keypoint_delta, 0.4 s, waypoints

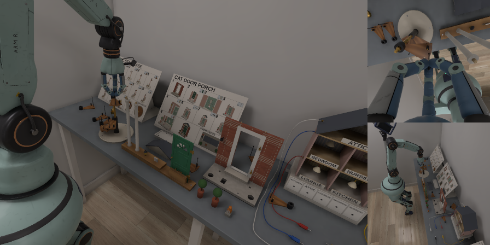R -252 364 782, -2 100 1, 18 2 -98, 0, tips 0 -8 145, 7 4 146, -7 4 146. Base. Camera 1418, 5 52 85, 100 -10 0

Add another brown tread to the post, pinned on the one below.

R500549500501501496500501505t500508496i490495495m510494494 B500500500
